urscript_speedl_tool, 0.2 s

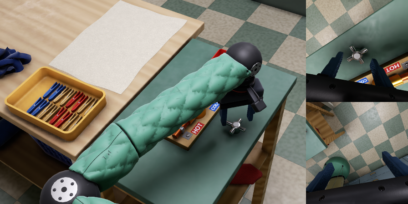R 530 648 1086, 0 100 0, 80 0 60, 110. L 159 889 746, 0 100 0, -99 0 -17, 62. Base. Camera 943, -6 73 68, 100 8 0

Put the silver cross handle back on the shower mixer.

speedl(in_tool([0.000, 0.000, 0.000, 0.00, 0.00, 0.00]), a=5) # right
rq_move(0) # right
speedl(in_tool([-0.004, 0.001, 0.091, 0.00, 0.00, 0.00]), a=5) # left
rq_move(110) # left
set_base([0.000, 0.000, 0.00])
